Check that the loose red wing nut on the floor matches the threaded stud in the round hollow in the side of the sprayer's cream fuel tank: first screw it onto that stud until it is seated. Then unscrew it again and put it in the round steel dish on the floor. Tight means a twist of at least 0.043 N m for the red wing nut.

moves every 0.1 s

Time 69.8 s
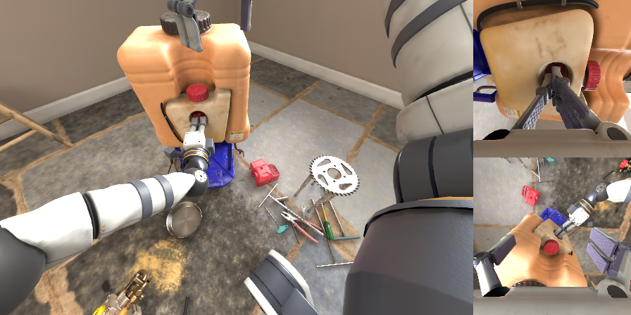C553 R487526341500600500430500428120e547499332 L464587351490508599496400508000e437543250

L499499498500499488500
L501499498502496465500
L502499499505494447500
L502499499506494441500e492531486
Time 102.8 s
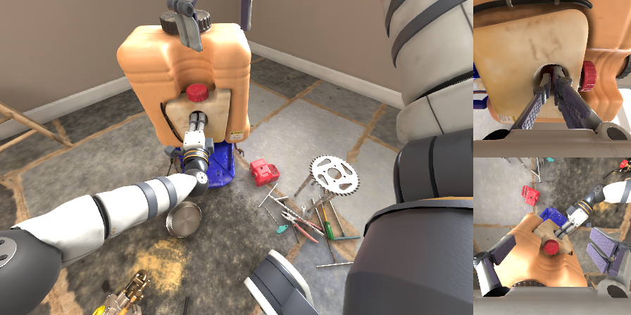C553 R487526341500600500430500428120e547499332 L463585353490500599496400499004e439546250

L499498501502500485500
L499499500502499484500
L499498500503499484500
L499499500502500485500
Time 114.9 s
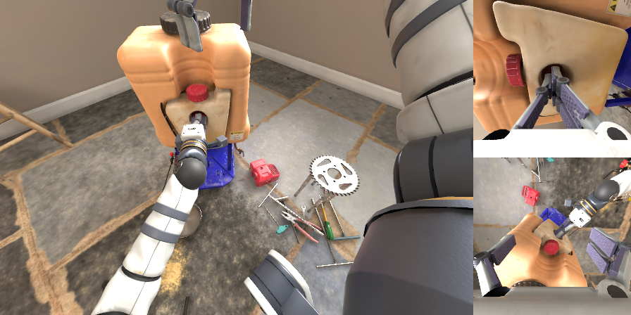C553 R487526341500600500430500428120e547499332 L464583351489517598501598483000e450581231

L499500500
hold
hold
L500500499499503522500e492497502
L502501499497507545500
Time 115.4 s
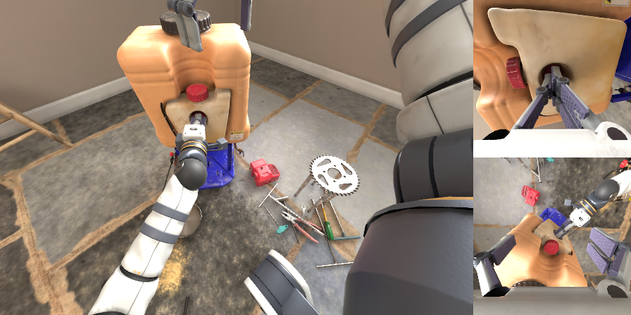C553 R487526341500600500430500428120e547499332 L464583351489516598482597482000e449581231

L502501499495509557500
L502501500494509557500e475479510
L501502500494509557500
L502503500494509557500
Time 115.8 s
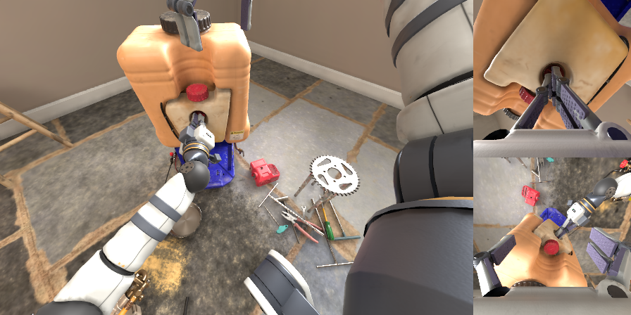C553 R487526341500600500430500428120e547498332 L465584351488514598416551482000e440573235

L500503499494509556500
L500503499493509556500e486472513
L500502500493509557500
L500502501493509557500
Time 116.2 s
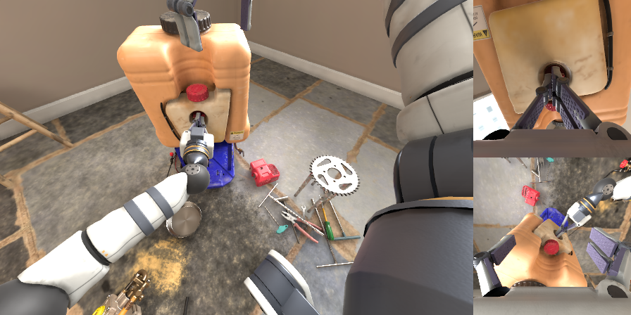C553 R487526341500600500430500428120e547498332 L465585351489514598404472493000e433561240

L499502501494509557500e496469515
L499502500494508556500
L499502500493508556500
L497501501493508557500e505469514
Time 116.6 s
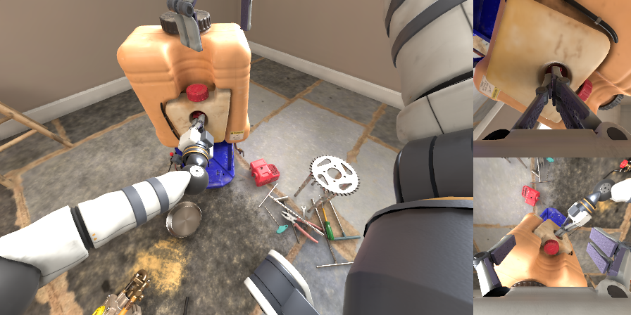C553 R487526341500600500430500428120e547498332 L464586351489514598454411507000e433548246

L497501501493508557500
L497500501494508553500
L498500503496505534500
L499500504498501509500
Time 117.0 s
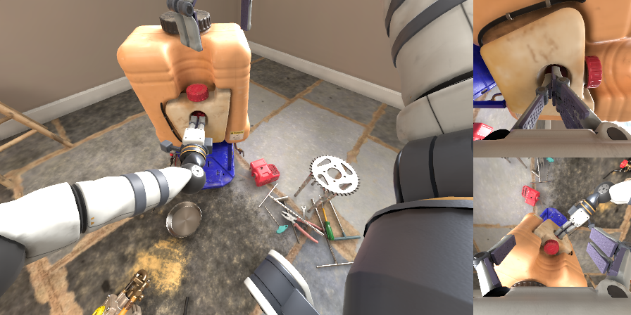C553 R487526341500600500430500428120e547498332 L463586351490514599514402515000e436538251

L502500503501497479500
L503500502504493456500e491525490
L503499501506492444500
L503499501506491442500
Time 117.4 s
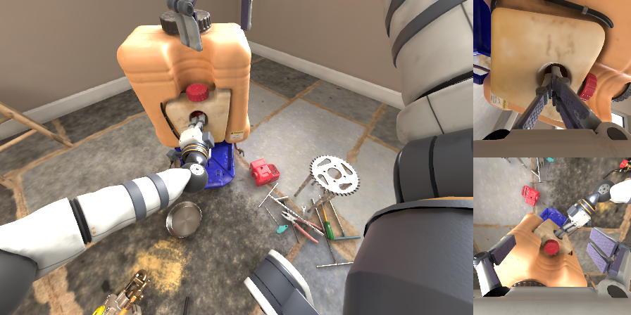C553 R487526341500600500430500428120e547499332 L464585351489514598456410508000e434545248

L503499502506491441500e497532485
L502499502506491441500
L501498502506491441500
L500498502506491441500e506531486
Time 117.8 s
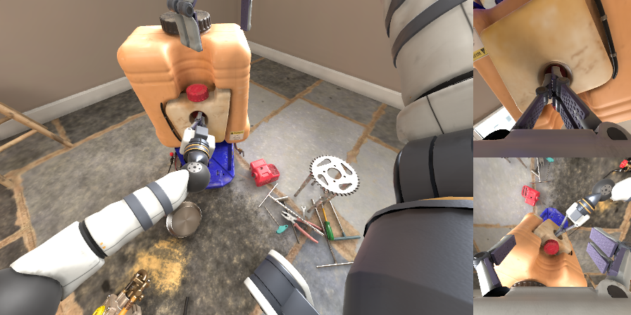C553 R487526341500600500430500428120e547499332 L465585351489515598405470494000e433557242

L499498502506491441500
L498498502506491441500
L498498502506491441500e516529486
L497498502506491441500
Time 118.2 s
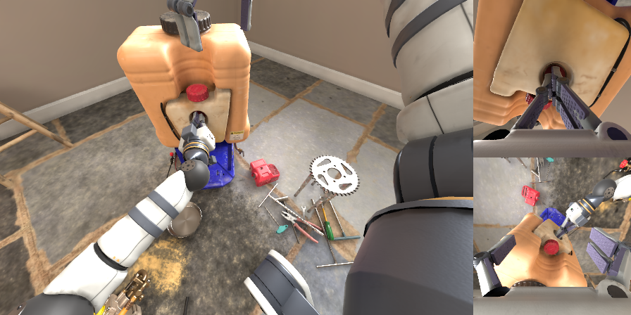C553 R487526341500600500430500428120e547499332 L465584352489515598414549483000e438569237

L497499502506491441500
L497499502506490441500
L497500502506490442500e529522490
L497500502506491445500
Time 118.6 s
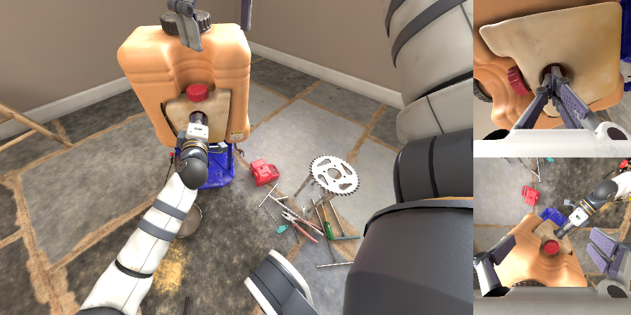C553 R487526341500600500430500428120e547499332 L464583352489516598479596482000e447578232

L498501499504495464500
L499501497502498485500
hold
hold
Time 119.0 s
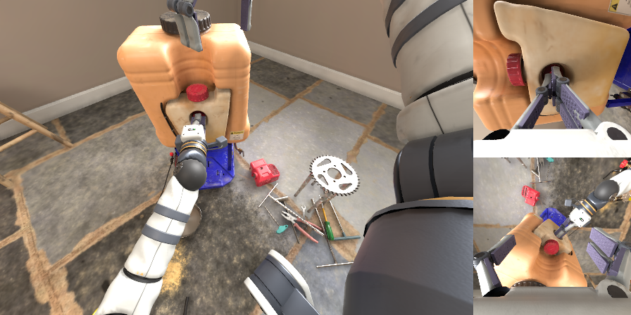C553 R487526341500600500430500428120e547499332 L463583351489516598501599484000e451582230

hold
hold
L501500499499503522500
L502501499497506545500e481490505
L502502499495508556500
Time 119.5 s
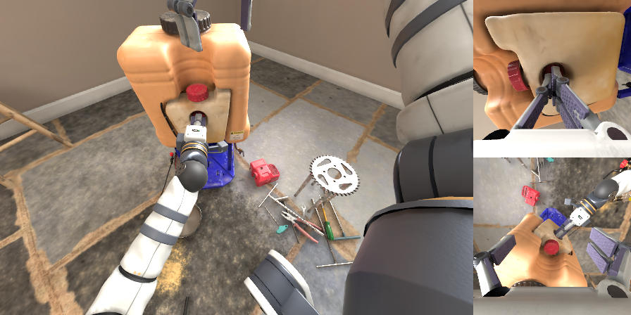C553 R487526341500600500430500428120e547499332 L464583351489514598471594483000e447580231

L502502500494508557500
L502502500494508557500e477477511
L502502500494508557500
L501503499493508557500
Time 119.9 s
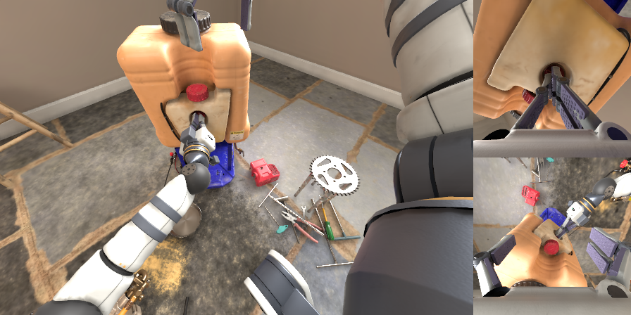C553 R487526341500600500430500428120e547498332 L465584351488513599411542484000e438571236

L499503499493508557500e485472513
L499502500493508557500
L500502501494508556500
L500502501494508556500e495471514
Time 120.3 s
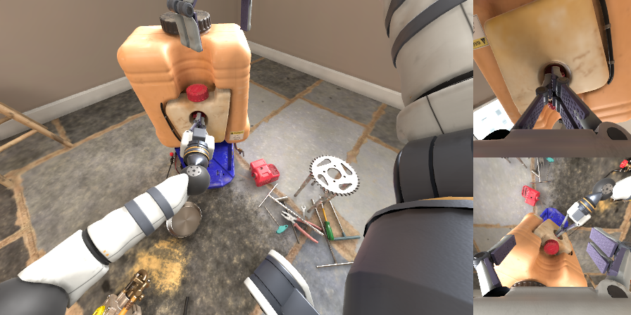C553 R487526341500600500430500428120e547499332 L465585351489512599408462494000e433559241

L498503500493507557500
L498502500493507556500
L498501501494508556500e504469514
L498500501494508557500
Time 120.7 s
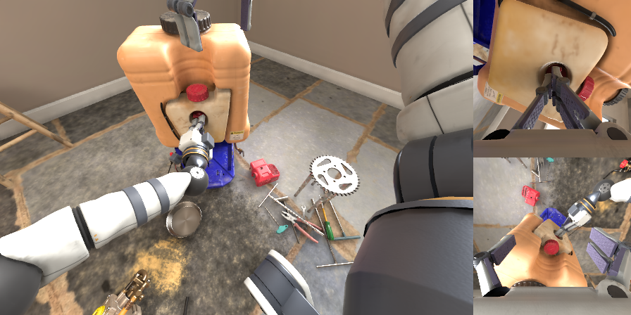C553 R487526341500600500430500428120e547498332 L464586351490512599463407508000e433547247

L497500501494507554500e509473512
L498500503495504535500
L499500504498501510500
L501500503502497479500
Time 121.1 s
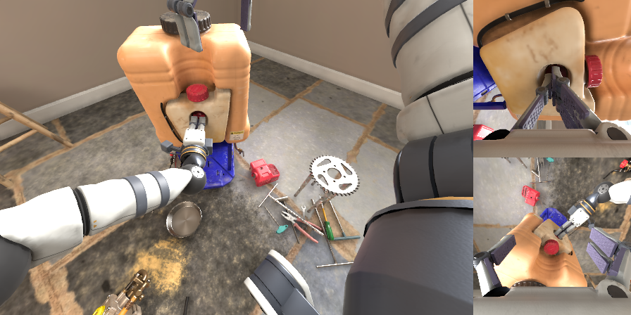C553 R487526341500600500430500428120e547499332 L463586351490513599513402514000e436540250

L503500502504494456500
L503499501505492444500e492530488
L503499501506492440500
L503498502506492441500
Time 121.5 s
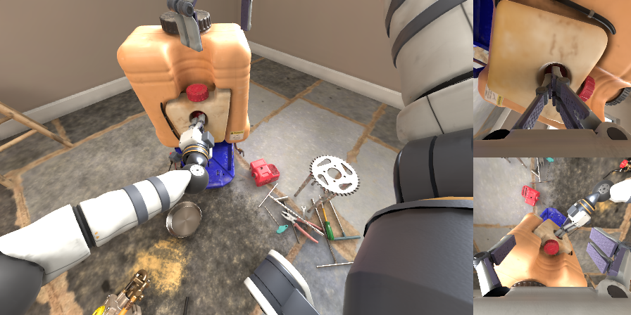C553 R487526341500600500430500428120e547499332 L464585351489513599447415505000e433550246

L502499502506492441500
L501498502506492441500e505532486
L500497502507492441500
L499497502506492441500
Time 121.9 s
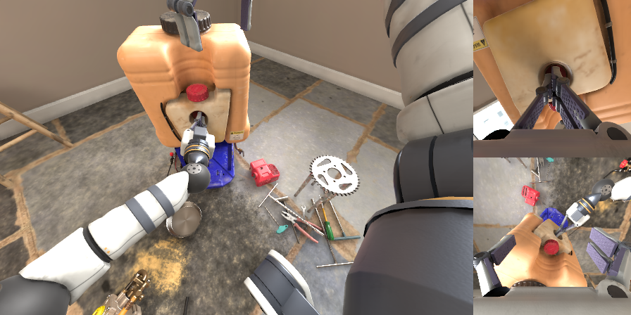C553 R487526341500600500430500428120e547499332 L465585351489513598402480492000e434562240

L498497502506492441500
L498498502506492441500e516528487
L497498502506491441500
L497499502506491441500
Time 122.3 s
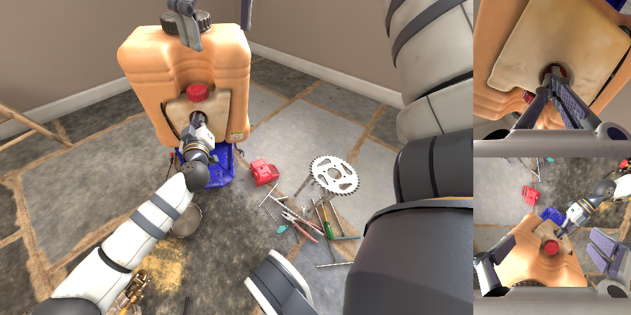C553 R487526341500600500430500428120e547499332 L465583352489514598420558483000e440572235

L497500502506492441500e526523489
L496500502506492441500
L497501502506492445500
L498501502504495464500
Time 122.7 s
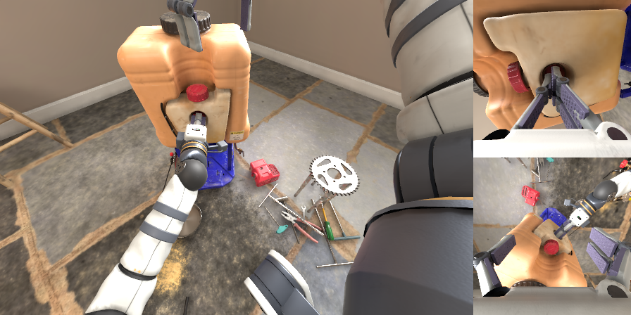C553 R487526341500600500430500428120e547499332 L464583352489514598487598484000e450581231

L499501501502498484500
L499501502
hold
hold
L500501499
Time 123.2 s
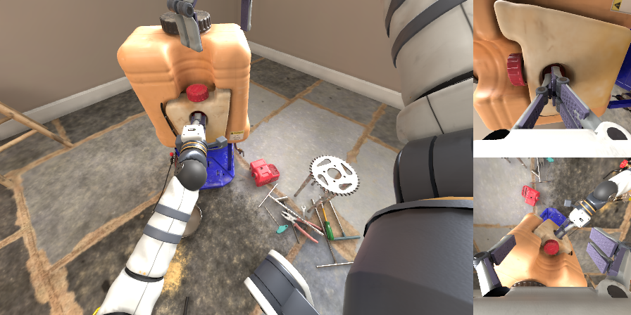C553 R487526341500600500430500428120e547499332 L463583352489514598501599486000e451582230

L500501497501500503500
L500501497499503522500e493499499
L501501498497505543500
L502501499495507555500
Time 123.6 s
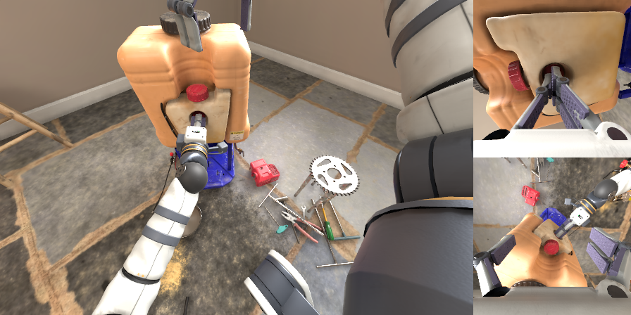C553 R487526341500600500430500428120e547499332 L464583351489512599471594485000e448581230

L502502499494507557500
L501502500494507556500e476478512
L501502500494507557500
L500503500494507557500
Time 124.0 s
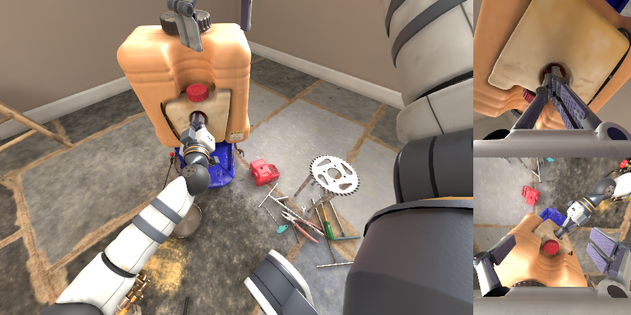C553 R487526341500600500430500428120e547499332 L465584351489511599411542485000e439572235

L500503500494507557500e485473513
L500503500493507556500
L500502500493506557500
L499502500494506557500e494472513
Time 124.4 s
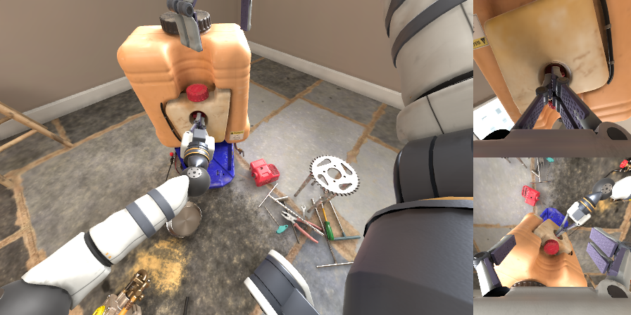C553 R487526341500600500430500428120e547499332 L465585350489511599408462494000e433560241

L498502501494507556500
L498502501493507557500
L498501501493506557500e503470514
L497501501493506557500
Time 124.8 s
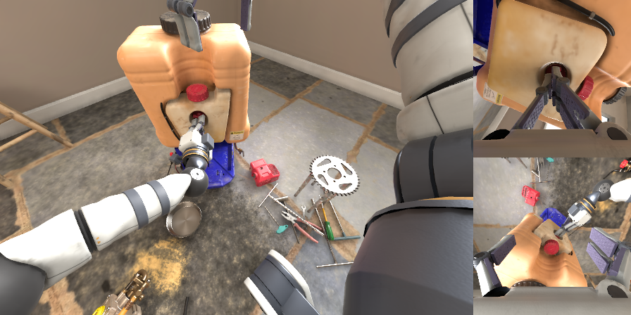C553 R487526341500600500430500428120e547499332 L464586350489510599464407506000e433549246

L497501501494506553500
L498500502496504535500
L500500504498501510500
L501500503501497479500
